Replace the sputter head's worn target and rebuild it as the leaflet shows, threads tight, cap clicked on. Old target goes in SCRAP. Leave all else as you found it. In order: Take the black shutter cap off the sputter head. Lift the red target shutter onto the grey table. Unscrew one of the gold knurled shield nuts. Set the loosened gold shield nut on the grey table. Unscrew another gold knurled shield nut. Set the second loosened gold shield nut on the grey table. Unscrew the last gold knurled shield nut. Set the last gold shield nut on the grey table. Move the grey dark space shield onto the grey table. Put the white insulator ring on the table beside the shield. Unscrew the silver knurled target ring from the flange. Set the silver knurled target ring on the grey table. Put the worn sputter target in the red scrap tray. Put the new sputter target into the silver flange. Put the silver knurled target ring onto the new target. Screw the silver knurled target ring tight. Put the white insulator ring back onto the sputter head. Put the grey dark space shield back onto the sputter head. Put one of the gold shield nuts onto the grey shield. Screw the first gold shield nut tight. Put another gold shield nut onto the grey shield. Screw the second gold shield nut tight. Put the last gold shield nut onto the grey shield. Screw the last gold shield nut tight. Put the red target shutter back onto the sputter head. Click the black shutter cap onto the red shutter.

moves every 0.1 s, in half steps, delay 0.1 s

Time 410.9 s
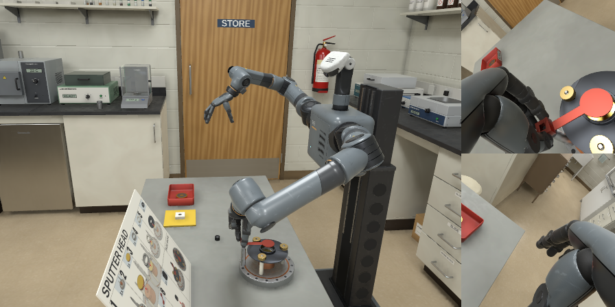C519 R489598653500600501401500489096t517487622i529606623m506607625r482607621e576565718 L512643473500600500511500401014t516473624i524442625m506443625r486457556e591575473

L502494499500496506500
L503502497506498508500
L503508497506500508500m500504498
L501508496503500505500
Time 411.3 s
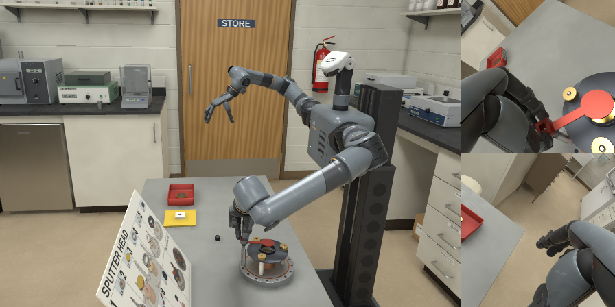C519 R489598653500600501401500489096t517487622i529606623m506607625r482607621e576565718 L512642472496600502514502401014t516473624i524442625m506442625r486457556e594574473

L501506498501500502500
Lt503486496i499510496
L500504500t503487497
L498504501
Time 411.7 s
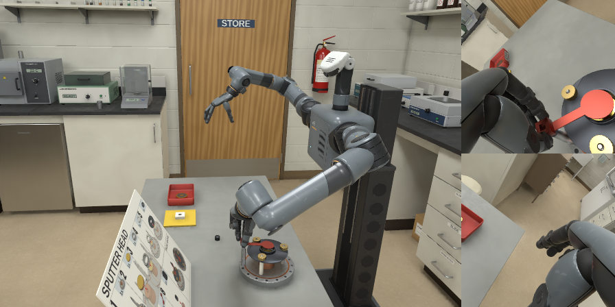C519 R489598653500600501401500489096t517487622i529606623m506607625r482607621e576565718 L512643472494600503514504401014t516473624i524442625m506442625r486457556e595574472

L497504503t503486496
L497504503499500498500t503484496i499511496m500505498
Lt503482496
L498506501497500495500i499512496m500505498
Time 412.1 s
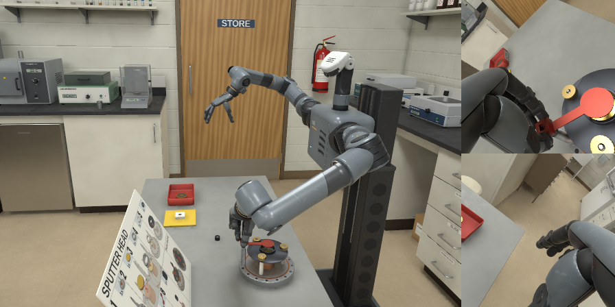C519 R489598653500600501401500489096t517487622i529606623m506607625r482607621e576565718 L512643473494600503514504401014t516473624i524442625m506443625r486457556e594574472

L500508500495500495500t503482495
L500508500495500495500i499512495
hold
hold
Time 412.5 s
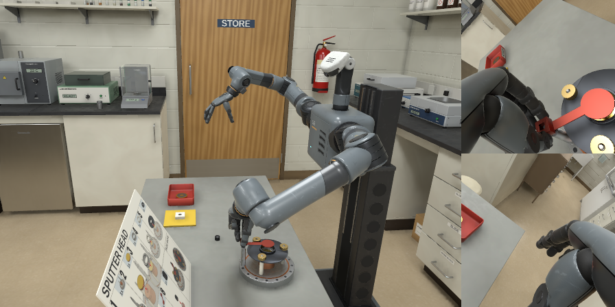C519 R489598653500600501401500489096t517487622i529606623m506607625r482607621e576565718 L512643472497600500514500401013t516472624i524442625m506444624r486457556e593574473

hold
L502502501
L502496501
L499492502
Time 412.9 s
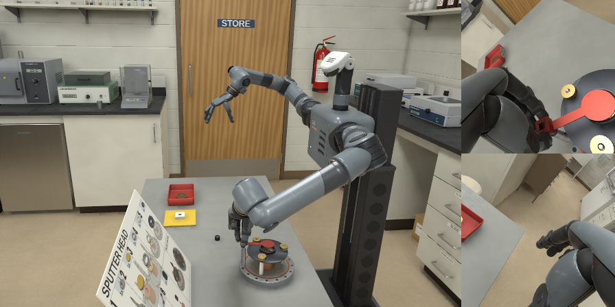C519 R489598653500600501401500489096t517487622i529606623m506607625r482607621e576565718 L512643472498600500514500401012t515471624i525442625m506444624r486457556e593574473

L498488501t504486497m500501500
L500492500501500502500t504488498i499511497
L503502497505500505500
L503508497507500506500t504488497i499511496
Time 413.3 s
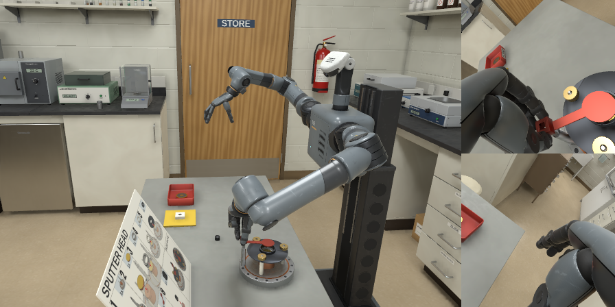C519 R489598653500600501401500489096t517487622i529606623m506607625r482607621e576565718 L512642472497600500514500401012t516472624i525441625m506444624r486457556e594574473

L503508497505500505500
L502506499
L499504502
hold
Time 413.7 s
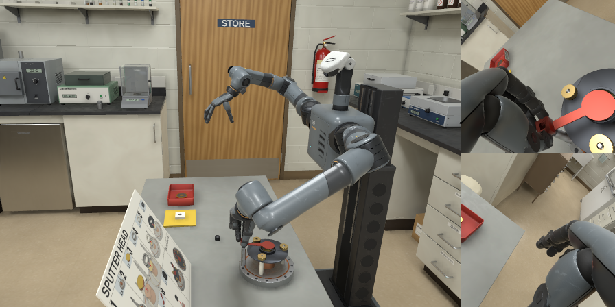C519 R489598653500600501401500489096t517487622i529606623m506607625r482607621e576565718 L512643472494600504514504401013t516472624i525441625m506444625r486457556e595574472

L497504503t503487497
L497504503t503485496i499512496m500501499
L495504503t503483496m500502499
L497504503497500497500t503483495i499513495
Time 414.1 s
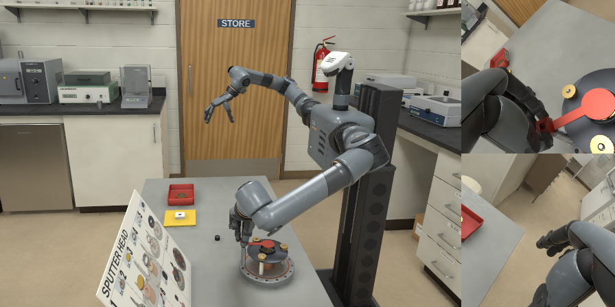C519 R489598653500600501401500489096t517487622i529606623m506607625r482607621e576565718 L512644472494600503514504401012t516472624i524442625m506445624r486457556e594575472

L497506503495500495500
L498508501497500495500
L499508502497502495500
hold
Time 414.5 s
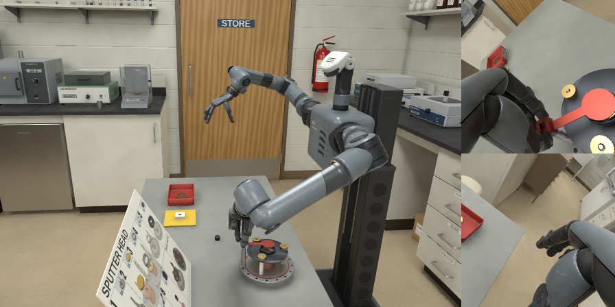C519 R489598653500600501401500489096t517487622i529606623m506607625r482607621e576565718 L512644472496600501514502401012t516472624i524442625m506445624r486457556e593575473

L499508502499500498500
hold
hold
L499502502
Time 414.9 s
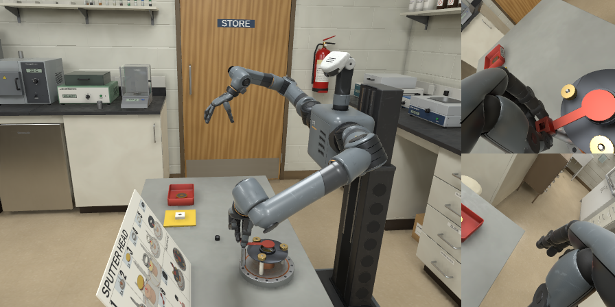C519 R489598653500600501401500489096t517487622i529606623m506607625r482607621e576565718 L512644473498600500514500401012t516472624i524442625m506446624r486457556e593575473

L499498502
L500492500
L501486498498500499500
L503492497501500502500
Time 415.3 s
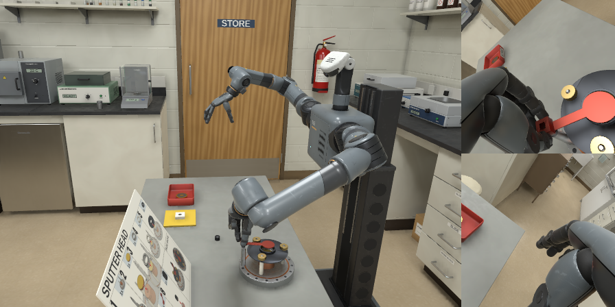C519 R489598653500600501401500489096t517487622i529606623m506607625r482607621e576565718 L512643473498600500514500401012t516472624i524442625m506445624r486457556e593574473

L505502497505500505500t504483496i499514495m500499500
L505508497507500506500
L503506497505500505500
L501506498t504484496m500502500
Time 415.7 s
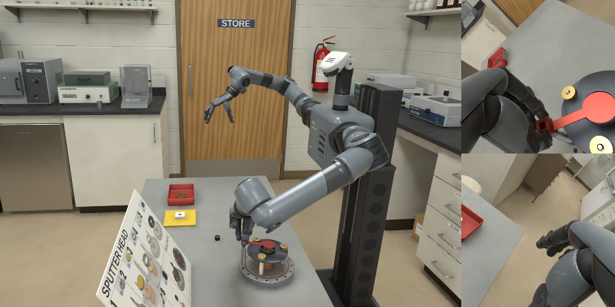C519 R489598653500600501401500489096t517487622i529606623m506607625r482607621e576565718 L512643472495600502514503401012t516471624i525441625m506444624r486457556e594574472

L500504500
L499502502
L497502503
L497504503
